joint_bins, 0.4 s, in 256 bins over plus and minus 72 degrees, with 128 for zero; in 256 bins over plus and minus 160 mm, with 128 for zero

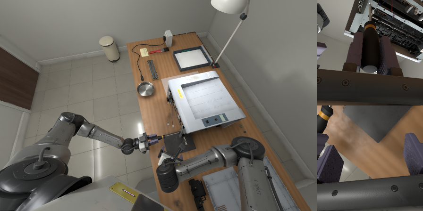R joints 60 14 -119 139 24 -110 130, 234 -42 195, 47 -1 -88, -2 -100 0, 94. L joints 24 47 -99 112 -101 -44 148, 280 73 134, 63 -78 0, 74 59 -33, 24. Torso joints 460. Base. Head 24 66. Camera 215 24 826, 37 17 -91, 41 -91 0

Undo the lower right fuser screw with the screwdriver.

128 128 128 128 128 128 128 254 123 128 134 127 125 131 45 1 128 128 128 128 128 128
